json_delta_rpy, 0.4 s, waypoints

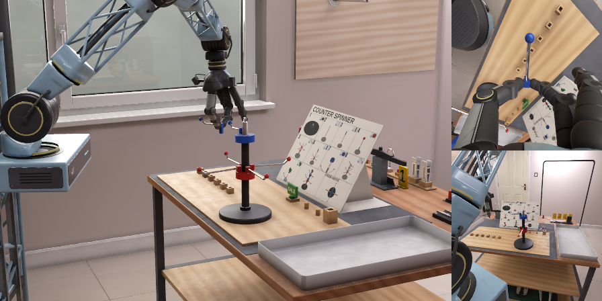R 574 445 241, 5 -2 -100, 59 81 1, 8, tips 0 -17 175, 30 96 176, 0 14 177, -30 99 175. Base. Camera 564 -1870 702, 1 97 -24, 100 -1 -1

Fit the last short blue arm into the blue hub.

{"arm": {"position": {"x": 32.3, "y": -72.2, "z": 78.1}, "rotation": {"roll": -0.4, "pitch": 0.7, "yaw": -30.4}, "grip": 0.00, "thumb": {"thumb_x": 0.0, "thumb_y": 16.9, "thumb_z": -7.2}, "index": {"index_x": 0.0, "index_y": -0.7, "index_z": 0.5}, "middle": {"middle_x": 0.0, "middle_y": -25.8, "middle_z": -13.1}, "ring": {"ring_x": 0.0, "ring_y": -0.2, "ring_z": 0.1}}}
